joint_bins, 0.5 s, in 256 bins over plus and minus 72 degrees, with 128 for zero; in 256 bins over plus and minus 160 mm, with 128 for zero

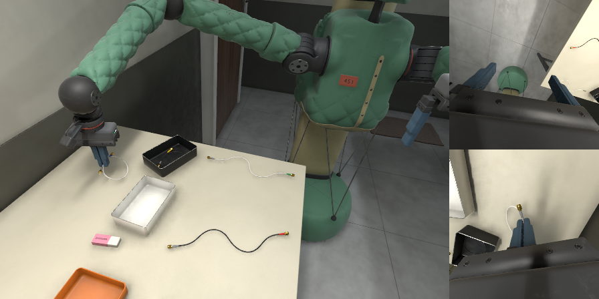R joints -27 114 9 83 114 -73 -15, 695 -797 861, 0 0 -100, 21 -98 0, 2. L joints 113 24 -91 94 -68 97 -108, 736 -36 1085, 0 0 -100, 0 -100 0, 110. Torso joints 473. Camera 1179 -382 1354, -77 -11 -62, -17 98 4

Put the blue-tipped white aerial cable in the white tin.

134 129 129 127 129 121 127 0 128 128 128 128 128 128 128 255 128
